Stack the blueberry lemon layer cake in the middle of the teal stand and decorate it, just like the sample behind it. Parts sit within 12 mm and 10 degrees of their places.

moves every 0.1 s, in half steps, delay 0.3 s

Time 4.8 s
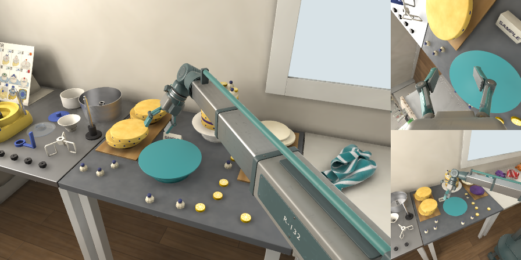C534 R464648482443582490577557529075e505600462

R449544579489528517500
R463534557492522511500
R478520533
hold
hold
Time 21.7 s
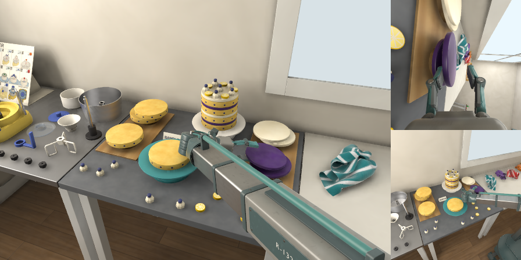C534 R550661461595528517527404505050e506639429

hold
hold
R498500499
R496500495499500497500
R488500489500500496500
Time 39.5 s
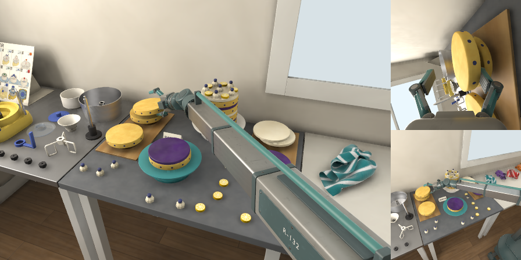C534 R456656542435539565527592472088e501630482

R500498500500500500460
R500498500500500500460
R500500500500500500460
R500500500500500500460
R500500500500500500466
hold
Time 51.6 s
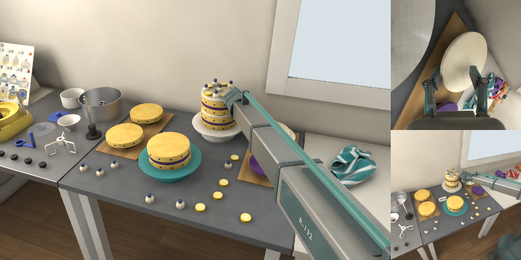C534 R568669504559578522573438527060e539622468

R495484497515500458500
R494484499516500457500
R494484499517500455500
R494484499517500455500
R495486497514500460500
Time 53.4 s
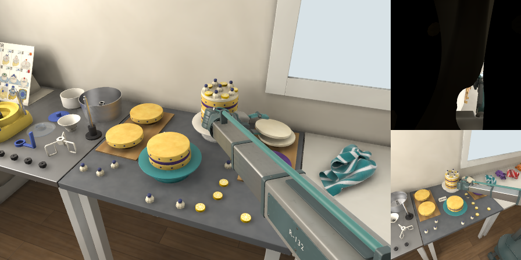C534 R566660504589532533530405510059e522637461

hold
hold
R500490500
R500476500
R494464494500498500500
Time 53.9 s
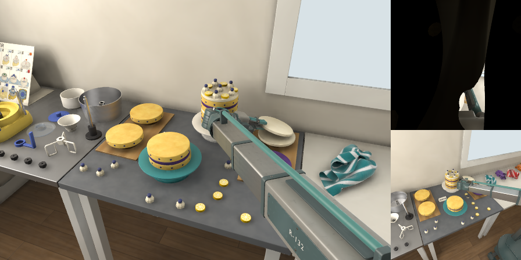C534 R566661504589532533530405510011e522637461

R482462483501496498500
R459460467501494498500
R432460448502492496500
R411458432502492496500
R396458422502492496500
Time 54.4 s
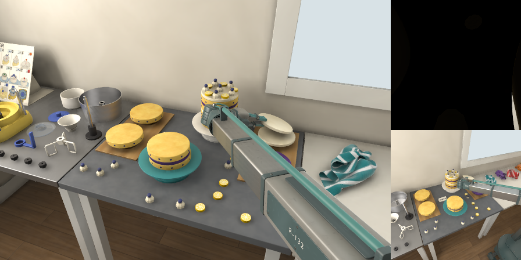C534 R565655502588532534530405511011e522633460

R390460421501492498500
R385462423501492498500
R382466424499492497500
R380468427499492497500
R377470430501492498500
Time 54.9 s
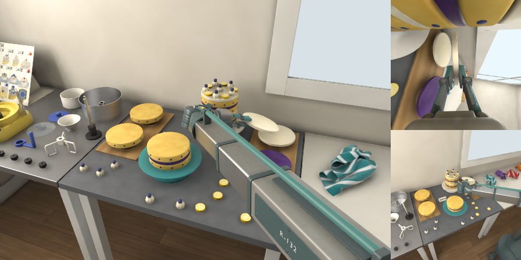C534 R546647488587531539528405512011e507626445

R376470431501492498500
R374472435502490496500
R372474439502490496500
R370476442502488496500
R368480446501488498500
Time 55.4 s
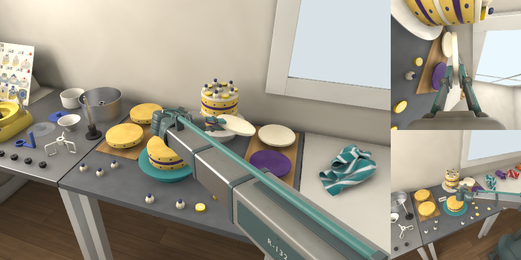C534 R520640473584530545527405514011e487621428

R366482449502486496500
R364486453502486496500
R365490455502484496500
R370496460502482496500
R386500464502482496500
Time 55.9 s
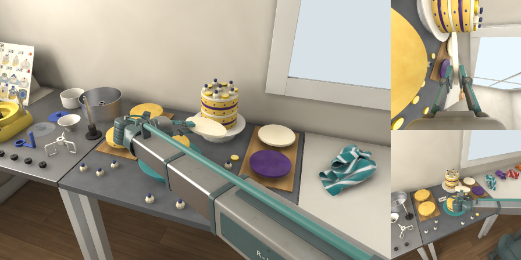C534 R492636462581528552524404515011e465617415

R411502471502486496500
R442504481501490498500
R471502491
hold
hold
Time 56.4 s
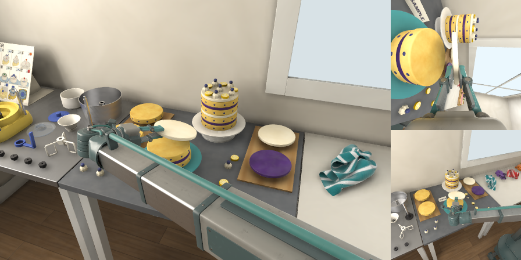C534 R468636454575526561520403517011e445618403

hold
R497512496
R494524494
R492534494
R494534494
R496528495
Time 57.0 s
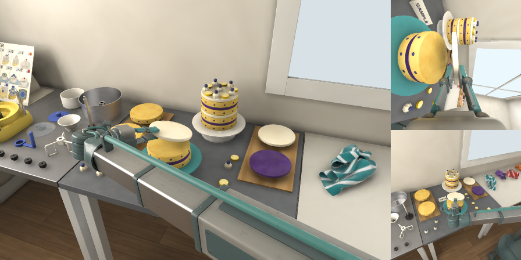C534 R466636454574526562520403517011e443618402

R497520496
hold
hold
hold
hold
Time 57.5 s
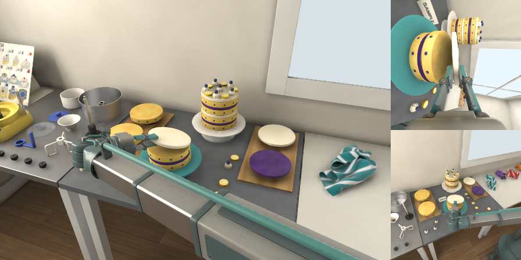C534 R465642452574526562520403517011e441624401

R502502501500500500524
hold
hold
hold
hold
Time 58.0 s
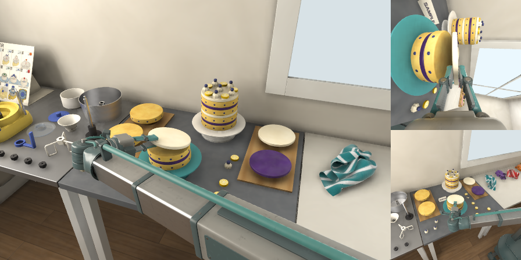C534 R465643452574525563519403517015e441625400

hold
R500498500499500502500
R500500500493500510500
R501502503485500519500
R503504504476500528500
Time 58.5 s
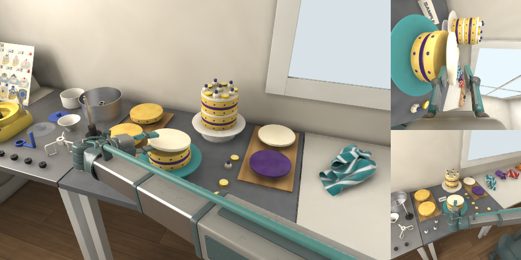C534 R465643452574525563519403517036e441625401

R504506505471500532500
R504506505470500536500
R504506505470500536500
R503506504473500533500
R498504499477500526500
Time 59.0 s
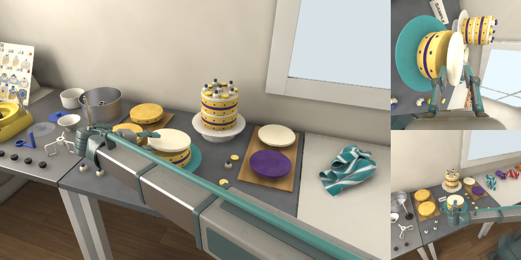C534 R465644453568545558534411529036e444617403

R490504493486500518500
R484504487493500510500
R482506483
R482506483
R480496482
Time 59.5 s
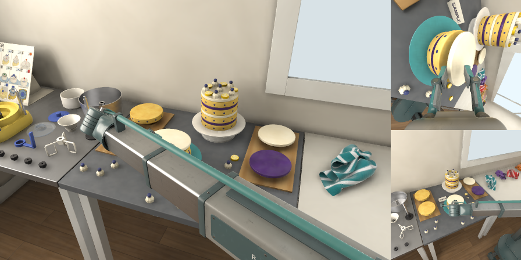C534 R465645453557566549551425543035e450607408

R476484481
R474474477
R474472477
R482480483
hold
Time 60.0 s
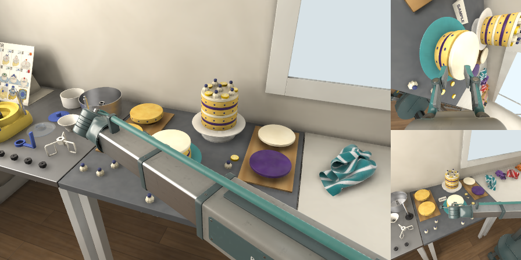C534 R461645449556567548551426543035e447606405

hold
hold
R485508510501496498511
R471516525505492496500
R449532545508488493500
R431542561511484492500
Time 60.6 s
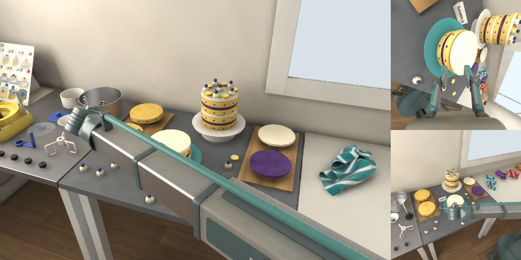C534 R458641447556567548551426543035e444603403

R418550569512482490500
R412552576513480489500
R411554577513478489500
R411554577513478489500
R411554577513478489500
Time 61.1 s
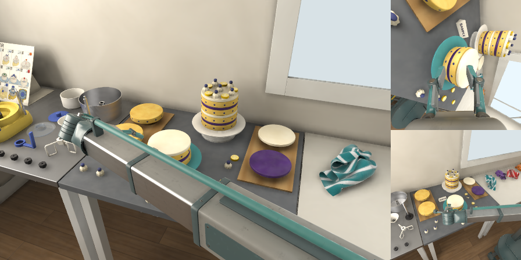C534 R447648456555562556544421543046e435611407

R411554577515478490500
R412552576515478490500
R417550571513480489500
R430540558509484491500
R448532542508488493500
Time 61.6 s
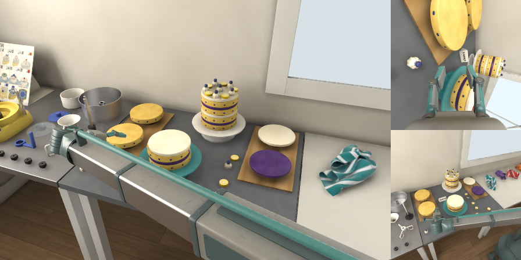C534 R429659472551551569531414541046e419626417

R471518525
R487508511503496499500
hold
R500500500
hold
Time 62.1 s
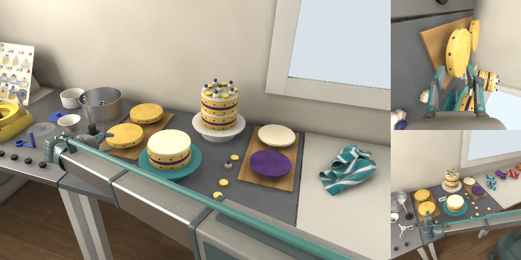C534 R416667484546543578521410537046e409638423

hold
R505510507506500497500
R510520515512498495500
R516524525518498492500
R518520530522500489500
R519514533522500489500
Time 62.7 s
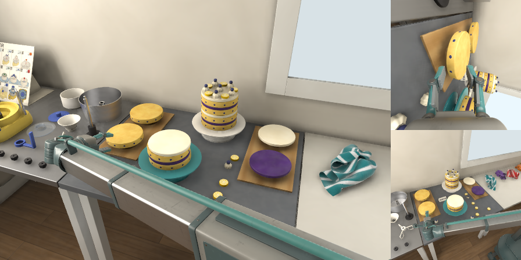C534 R416668484545541579520409536046e408639424

R516510529519500490500
R513506523513500493500
R509500514507500495500
R505492507
R503480504504500497500
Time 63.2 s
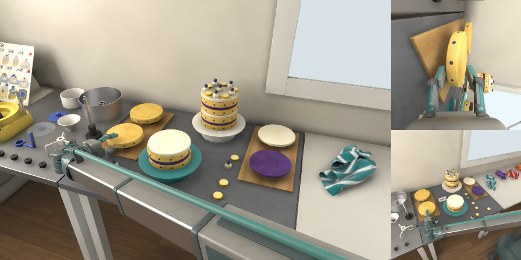C534 R419671490547527584513404523046e410650426

R502472501
R502472501
R500480500
R500488500
hold
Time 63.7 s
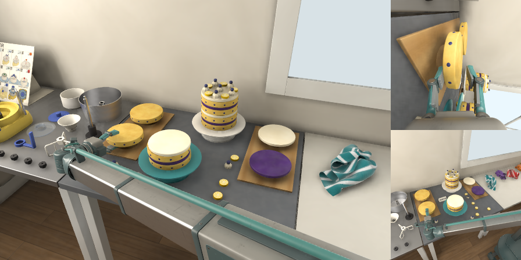C534 R420669492548523585511403520047e411650428

hold
hold
R500500500500500500474
hold
hold
hold
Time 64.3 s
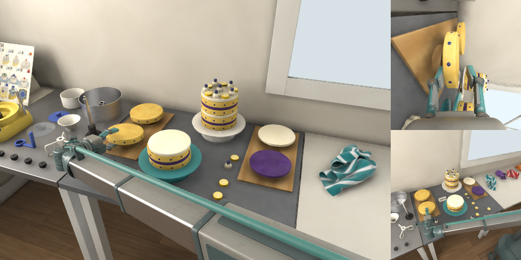C534 R420667492548523585511403520047e411648428

hold
hold
R500500500501500498497
hold
hold
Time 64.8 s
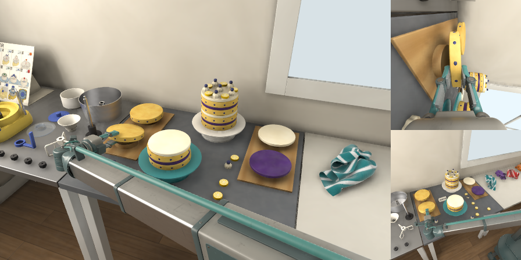C534 R420667492548523585511403520021e411648428

R500498500500500500496
R500496500502500501490
R500484500502500501510
R503468499
R512452490500500500500
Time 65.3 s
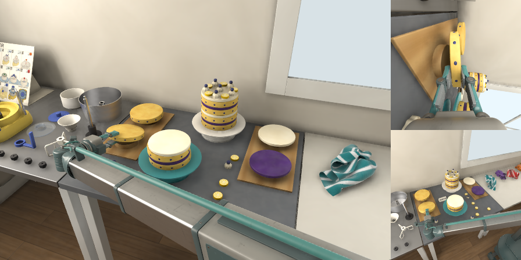C534 R420667492548522585511403520019e411648428

R526440482500500500494
R546428470
R563418459
R577416448
R584420440
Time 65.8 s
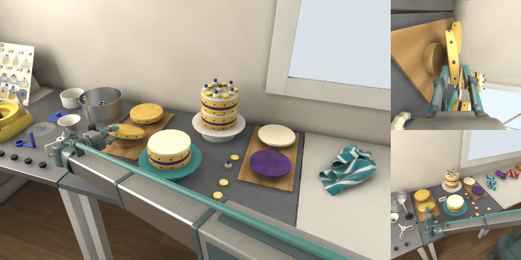C534 R422660491548522585511403520029e413642426

R587424435
R589430432
R592438429498500499500
R594448425497500501500
R597460420
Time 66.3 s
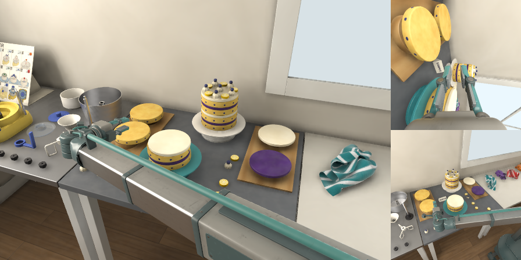C534 R437643480548523585511403519020e428627415

R598470418
R595482419499502502500
R588494424497502501500
R571502438
R553506456
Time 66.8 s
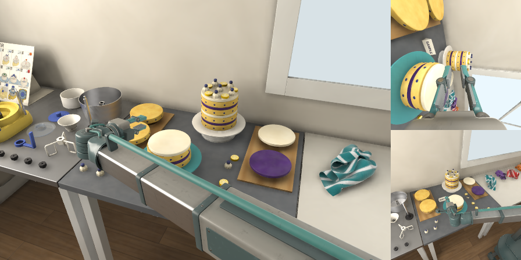C534 R456633464547524585512403521020e448617399

R531504476
hold
hold
R501500498
hold
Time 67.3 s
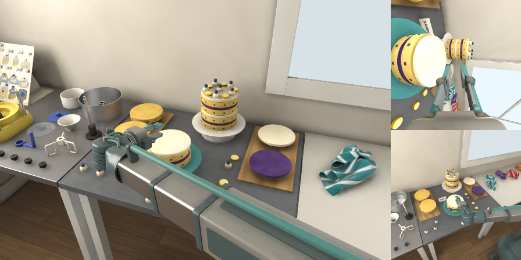C534 R470633452548525584512403522020e461615388

hold
R494500511497506510540
R490498522496514520540
R485498537493520530540
R482498542493524535540
R479502548492526536540
R478504550491526538540
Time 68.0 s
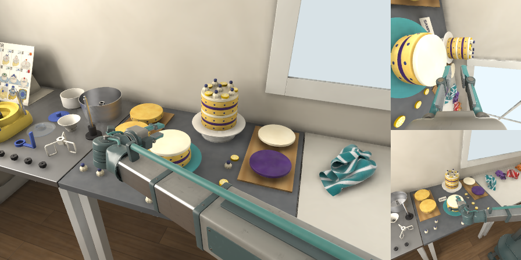C534 R470633453549528583517404522023e461614389

R476510553491526538537
R477512556491526538500
R475516559491526538500
R472520562491526538500
R470526568491526538500
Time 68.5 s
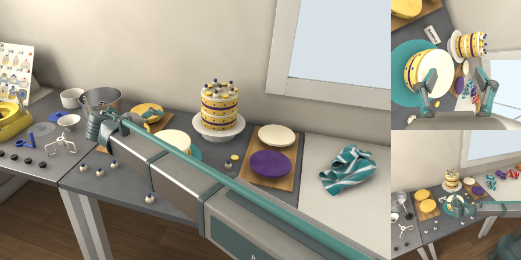C534 R466633463553546571545414522087e454606405

R469530572491526538500
R467534575491526538500
R466538581491526538500
R463544587491526538500
R461548590491526538500
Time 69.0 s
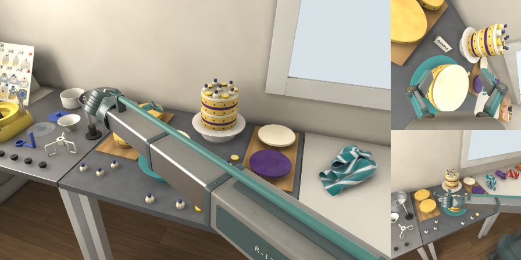C534 R460638476550564558570431516096e448601424

R459552594491526538500
R458552596491526538500
R459554598491528538500
R458552596491526538500
R459552594491526538500
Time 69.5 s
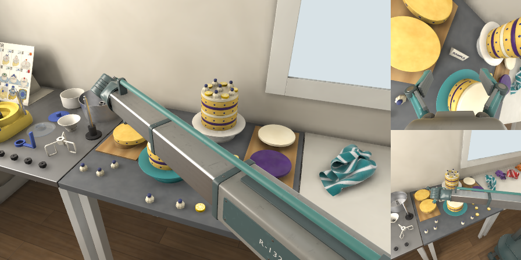C534 R453647494540580544588453504096e445601449

R459550589491526538500
R461550586491526538500
R464548580491526538500
R470542565491522534500
R477532551495518527500
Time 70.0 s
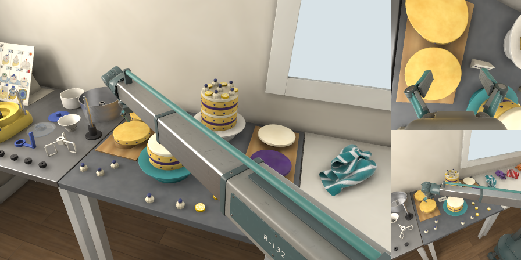C534 R444658514524591532597479488096e445605474

R484518530496510516500
hold
hold
hold
hold
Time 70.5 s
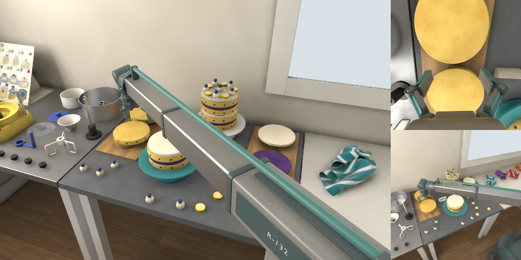C534 R438666527508597525596499474096e447610491

R501516503502500501500
R504532505
R506546506502498501500
R504546505
R500536496
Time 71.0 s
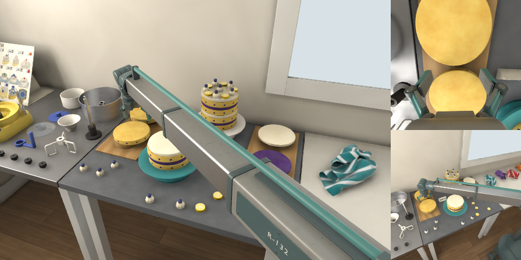C534 R438667528507597525596500473096e447610492

R496522486
R488508476
R485502469
R479500466
R479500464
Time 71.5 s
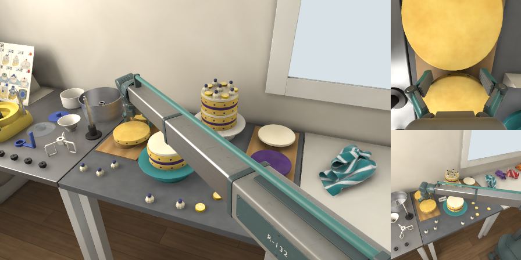C534 R438675527506596526597501474096e448617491

R476500464
R478498468
R486494484
R497486501
R502468508
